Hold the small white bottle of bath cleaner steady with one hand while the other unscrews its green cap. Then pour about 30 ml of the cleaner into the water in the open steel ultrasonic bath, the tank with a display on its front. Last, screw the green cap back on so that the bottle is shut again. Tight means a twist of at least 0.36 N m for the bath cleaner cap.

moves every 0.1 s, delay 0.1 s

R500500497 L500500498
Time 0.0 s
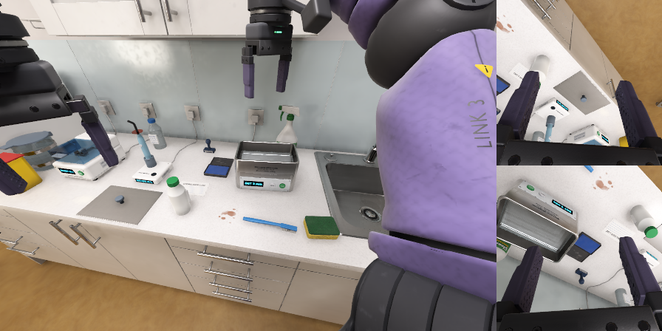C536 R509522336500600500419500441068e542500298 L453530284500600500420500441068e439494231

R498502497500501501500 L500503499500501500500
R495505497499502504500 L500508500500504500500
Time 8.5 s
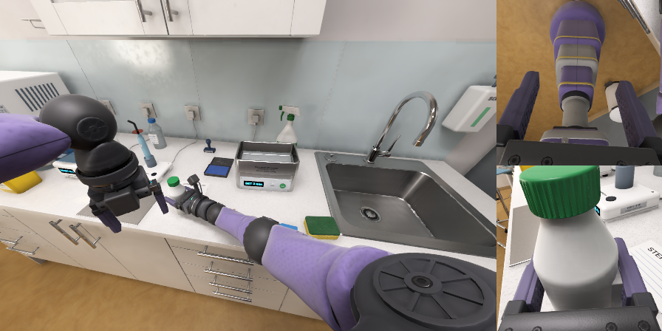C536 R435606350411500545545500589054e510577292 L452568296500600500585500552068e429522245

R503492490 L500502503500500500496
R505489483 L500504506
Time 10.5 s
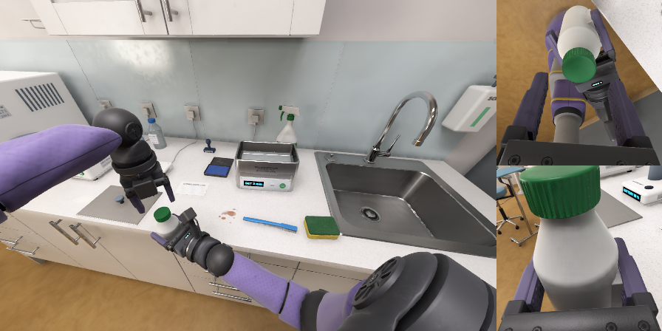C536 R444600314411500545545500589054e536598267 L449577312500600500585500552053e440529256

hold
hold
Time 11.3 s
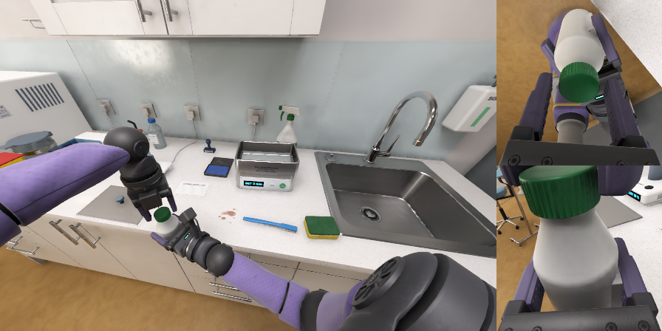C536 R444600314411500545545500589054e536598267 L449585311500600499587500550046e439533256

L500504497501501500500
hold
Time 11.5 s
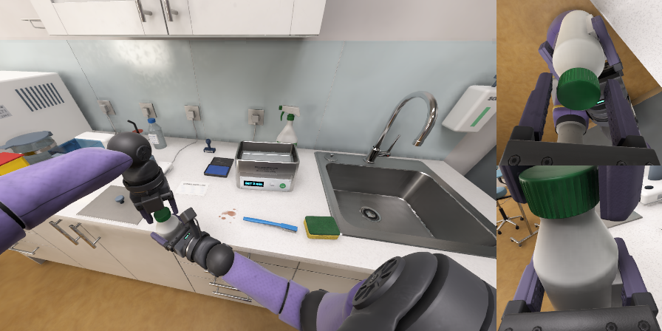C536 R444600314411500545545500589054e536598267 L449587311500600500587500549046e439534256

L500499498
L500499498500500500492
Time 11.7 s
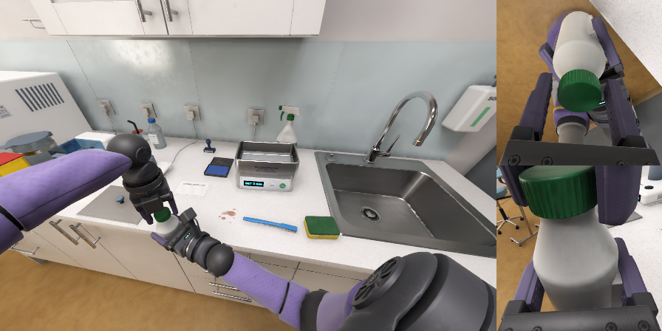C536 R444600314411500545545500589054e536598267 L449587311500600500587500549046e439535256

hold
L501499497
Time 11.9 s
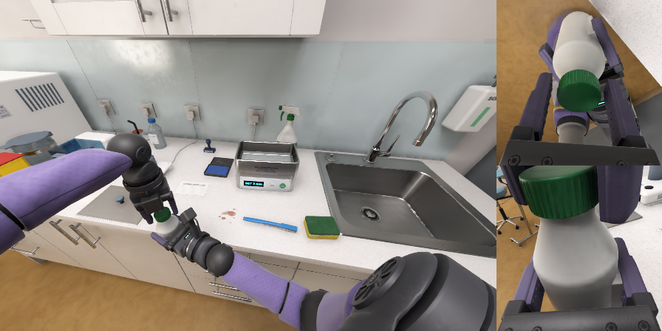C536 R444600314411500545545500589054e536598267 L449587312500600500587500549046e439535256

hold
L500499497500500500492
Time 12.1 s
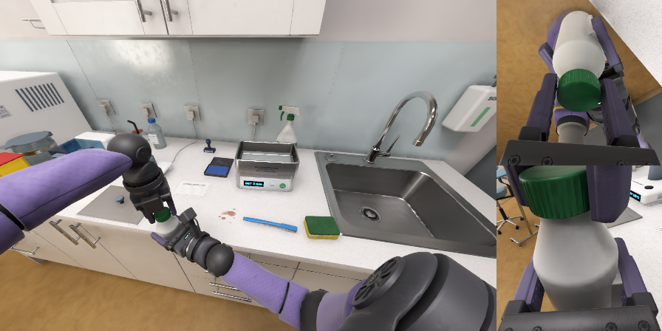C536 R444600314411500545545500589054e536598267 L449587311500600500587500549038e439535256

hold
L500499498500500500492
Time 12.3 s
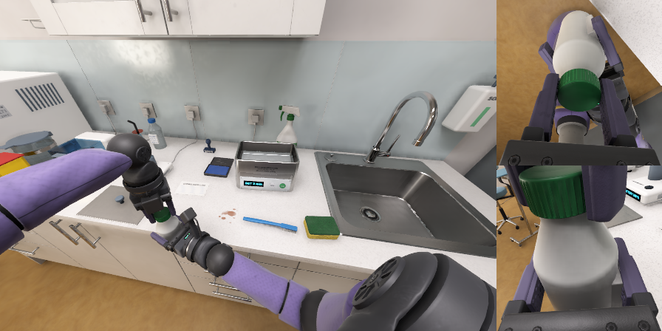C536 R444600314411500545545500589054e536598267 L449587311500600500587500549035e439535256

hold
hold
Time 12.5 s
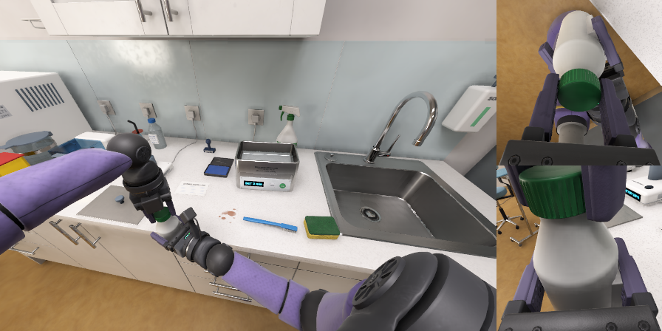C536 R443600315411500545545500589054e536598267 L449587312500600500587500549034e439535256

L501499498500478500500
L500499497500457500500
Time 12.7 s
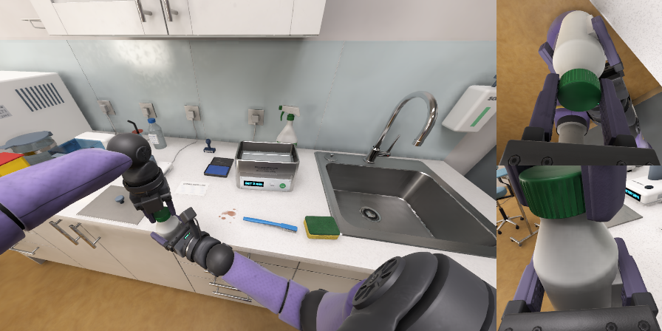C536 R443600314410500544544501590054e536598267 L449587311500600500585500552034e439535256

L500499498500447500500e503498502
L500499498500445500500
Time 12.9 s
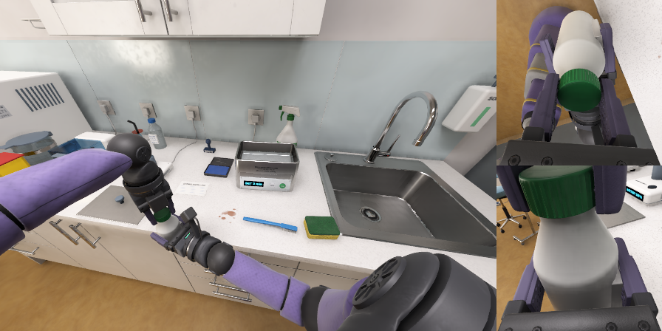C536 R443600314410501543543500590054e537597269 L449587311500600500561500579034e439535256

L500498497500445500500
Re497501501 L501499497500446500500e504498502
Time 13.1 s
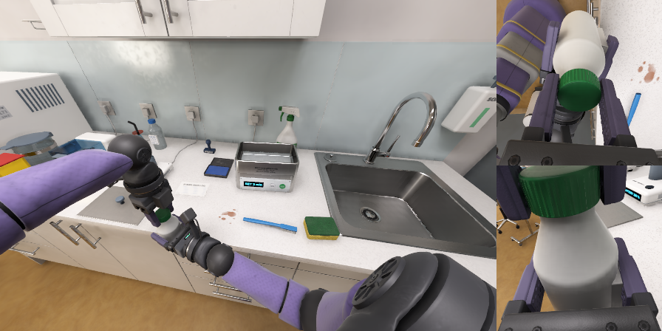C536 R443601315410501545545500590054e536598268 L449588312500600500523500597034e439535256

R501499499 L501499498500446500500
L500498498500446500500
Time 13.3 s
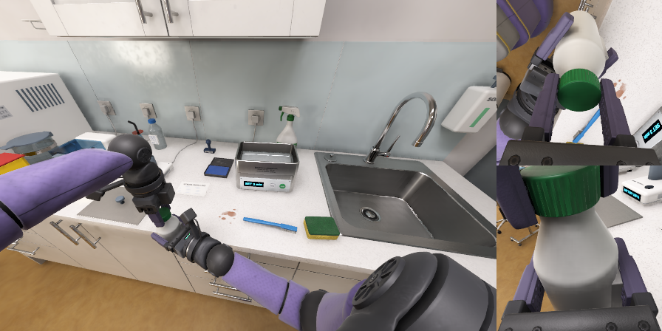C536 R444601315411500545545500589054e536598267 L449587312500600500482500598034e439534256

L500499498500446500500
L500499497500446500500e504498502
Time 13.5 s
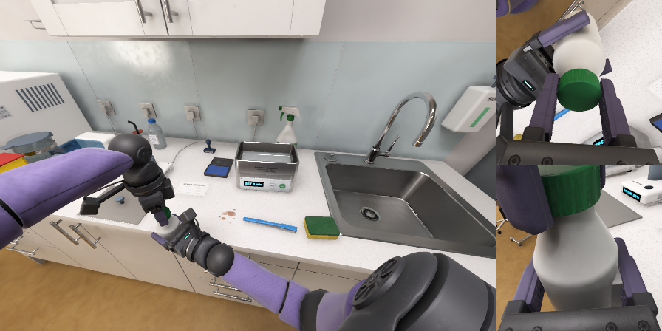C536 R443601315411500545545500589054e536598267 L449587312500600500444500583034e439533256

L500499497500446500500
L500498497500446500500
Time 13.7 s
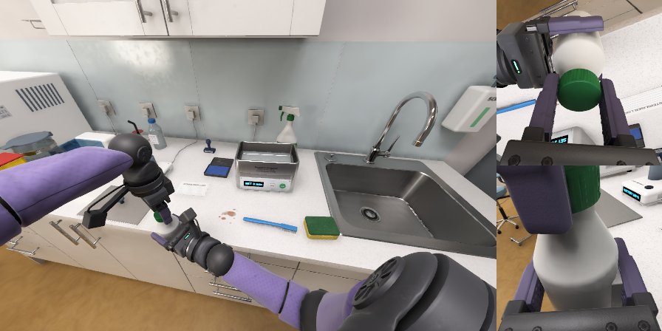C536 R444600315411500545545500589054e536598267 L449587312500600500416500554034e440532256

L500498497500446500500
L500499498501446500500e503499502
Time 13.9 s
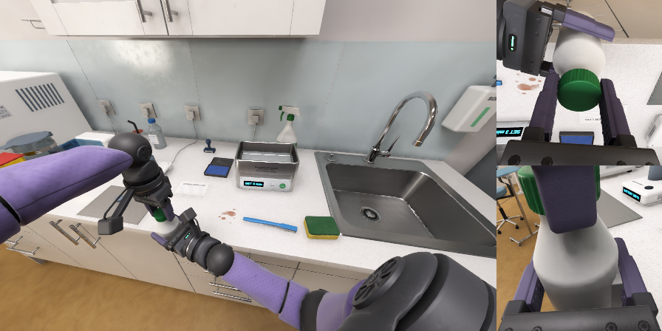C536 R444600315411500545545500589054e536598267 L449587312500600500401500515034e440532256

L500499498501446500500
L500498498500446500500
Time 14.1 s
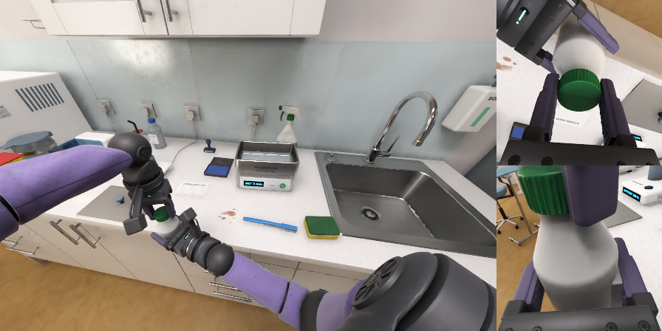C536 R444600315411500545545500589054e536598267 L449587312500600500403500474034e440531256

L500499497500446500500e504498502
L500499497501446500500
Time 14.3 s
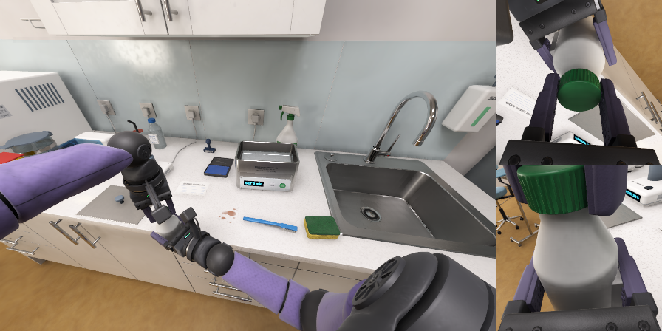C536 R444600315411500545545500589054e536598267 L449586312500600499422500438034e441531256

L500499497501446500500
L500499498500446500500e505498502
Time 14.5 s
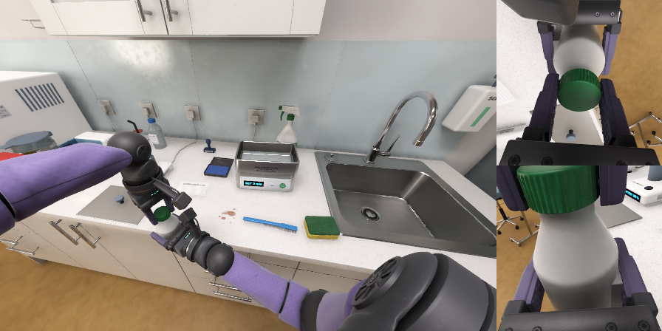C536 R444600315411500545545500589054e536598267 L449586311500600500453500412034e441529256

L500499498500446500500
L500498498500450501500
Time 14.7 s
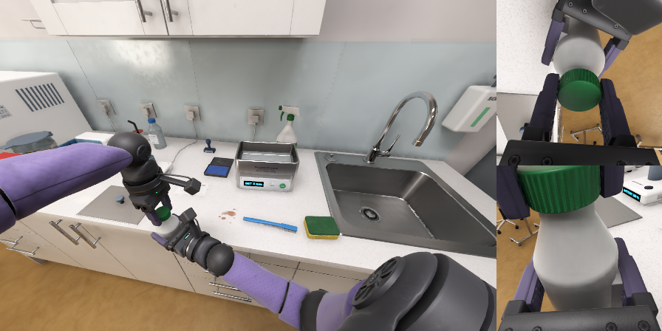C536 R444601315411500545545500589054e536598267 L449587312501600499493499400034e441529256

L500499497501469501500
L500499497
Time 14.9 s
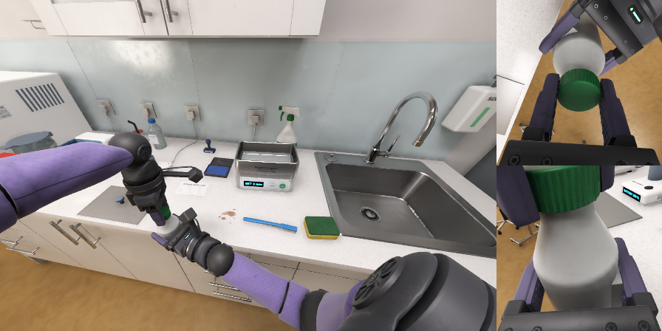C536 R444600315411500545545500589054e536598267 L449587312500600499526499403034e442528257

hold
L500499498500500500500
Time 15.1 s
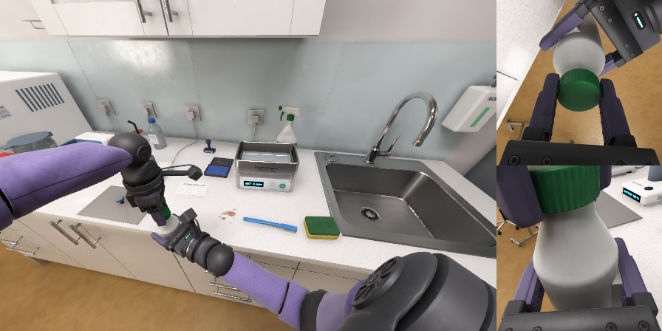C536 R444600315411500545545500589054e536598267 L449587311500600500530500405034e441528256

hold
hold
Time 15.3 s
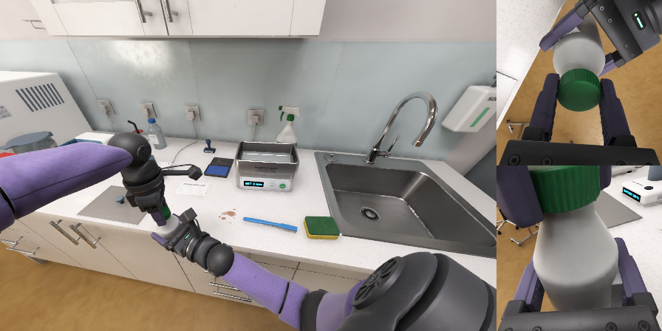C536 R444601315411500545545500589054e536598267 L449587312501600500530499405034e442528256

L500499497500483501500
L500498497500465501500
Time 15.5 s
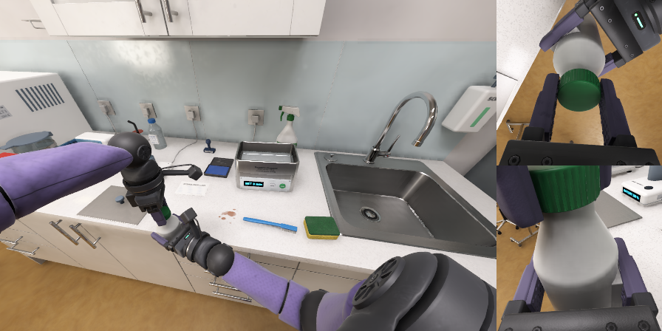C536 R444601315411500545545500589054e536598267 L449587312500600500533499406034e442528256

L500498498501459500500e504498502
L500498498501462500500
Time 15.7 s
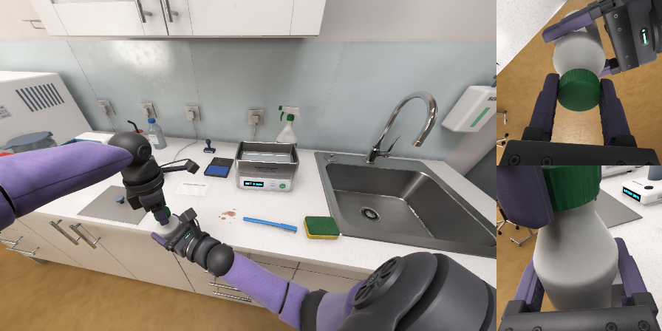C536 R444601315411500545545500589054e536598267 L449586312500600500560500420034e442528257

L500495497500479500500
L500491497500498500500
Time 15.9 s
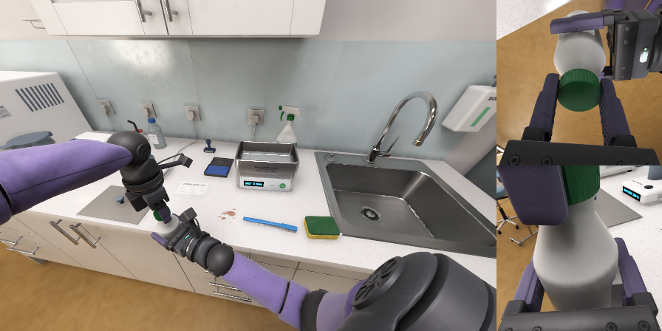C536 R444600315411500545545500589054e536598267 L449586312500600500578500438034e442526256

L500487497501509500500
L499485496502513500500
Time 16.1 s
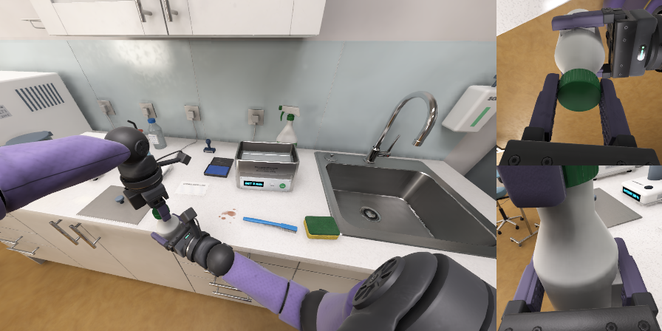C536 R444600315411500545545500589054e536598267 L449584312500600500577500436034e442525256

L499487496504515500500
L499490496505517500500
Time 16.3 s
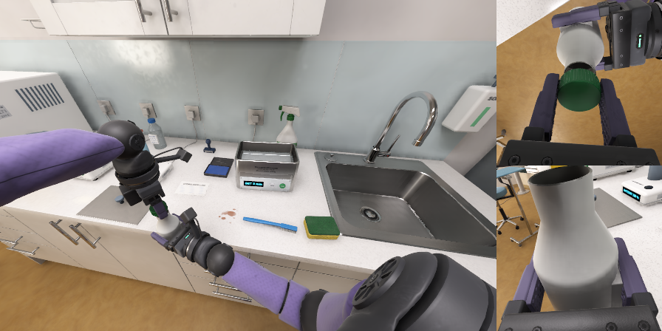C536 R444600315411500545545500589054e536598267 L449580311500600502569502428034e441523255

L498490496505518500500e493493493
L498491496505517500500e494493493
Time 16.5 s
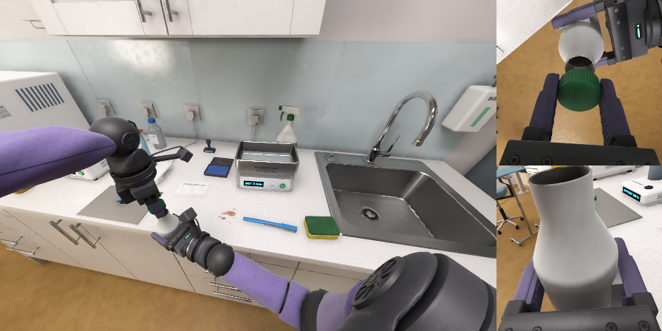C536 R444600315411500545545500589054e536598267 L449578311501600506559505419034e439522253

L498491495505517500500
L499491495505517500500
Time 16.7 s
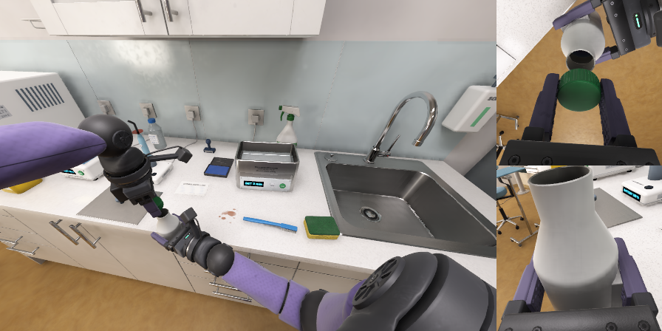C536 R444600315411500545545500589054e536598267 L448576310502599510548508412034e438519251

L499492496504513500500
L499495497502509500500
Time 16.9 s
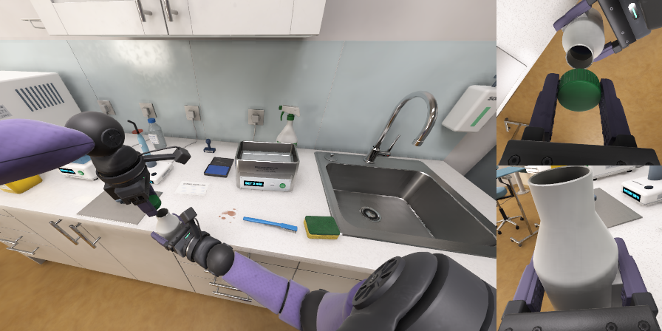C536 R444600315411500545545500589054e536598267 L448574310503599514536512408034e435518249

L500497498501505500500
hold
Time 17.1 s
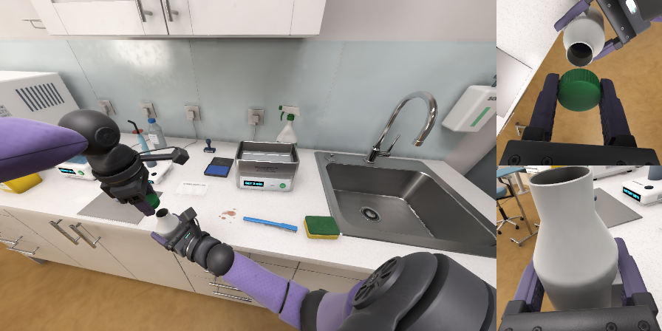C536 R444600315411500545545500589054e536598268 L448574310504599514531513406034e434518248

hold
hold
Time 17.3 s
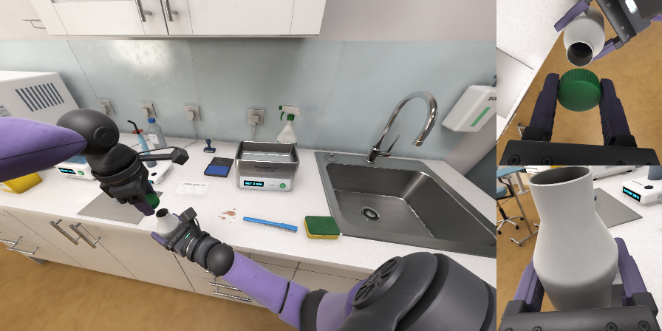C536 R444600315411500545545500589054e536598267 L448573310504599515531513406034e434518248

hold
R505499504498500501500
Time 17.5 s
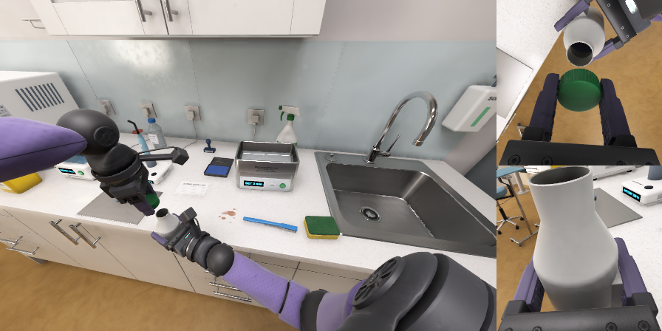C536 R444600315411500545545500589054e536598267 L448574310504599515531513406034e434518248

R511498511496500502500
R519494520493500504500
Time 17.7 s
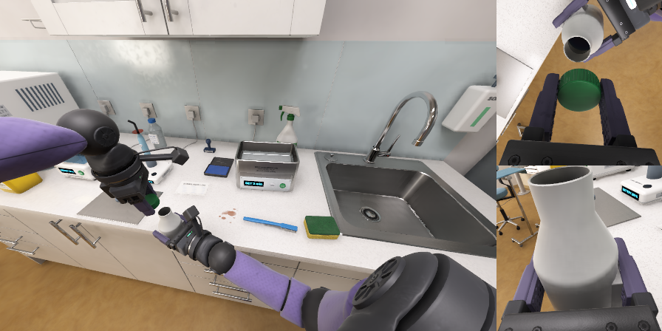C536 R445600316411500545545503589054e537597268 L448574310504599515531513406034e434518248

R526490528490500506500
R530484533488499507500
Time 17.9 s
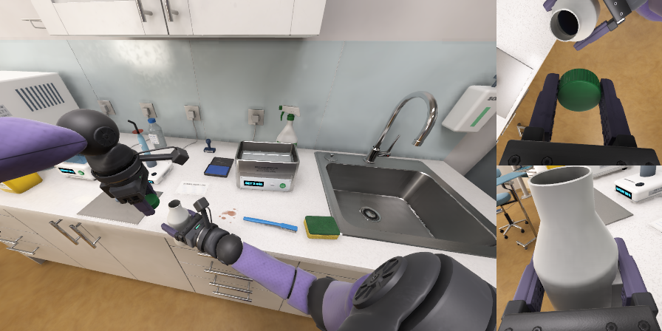C536 R450599322410500544544510589054e541596272 L448574310504599515531513406034e434518248

R530478533487499507500
R528473532487500507500
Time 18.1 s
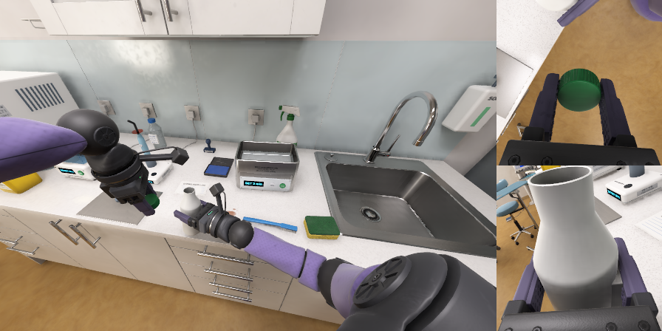C536 R456595329410500543542521588054e546592279 L448574310504599515531513406034e434518248

R527469530487500507500
R526468529486500507500
